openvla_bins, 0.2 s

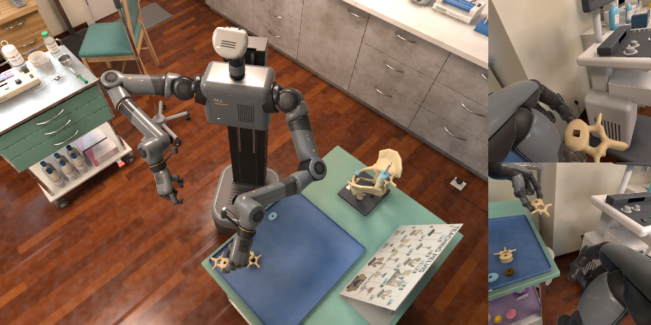R -248 126 1339, 49 47 73, -5 86 -52, 28, tips 17 16 108, 27 77 109, 6 43 74, -13 40 67. L -59 359 1188, -38 61 70, -2 -76 65, 20, tips 16 -21 123, 26 -70 125, 6 -45 63, -14 -43 56. Base. Camera 1389, -3 -57 -82

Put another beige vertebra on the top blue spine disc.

128 128 128 128 128 128 73 128 128 128 128 128 128 128 128 128 128 128 128 122 116 110 120 122 117 13 128 128 128 128 128 128 128 128 128 128 128 128 128 128 128
